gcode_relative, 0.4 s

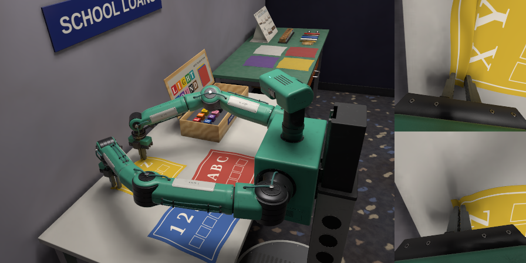R 780 -79 14, 0 0 -100, -100 2 0, 3. L 784 146 14, 0 0 -100, -100 1 0, 21. Base. Camera -70 1022 961, 37 -77 -52, -91 -40 -7

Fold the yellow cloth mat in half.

T1 G91 G1 X0.0 Y0.0 Z0.0 A0.0 B0.0 C0.0 S4.7
T2 G91 G1 X0.0 Y0.8 Z0.0 A-0.1 B-0.1 C0.0 S15.8
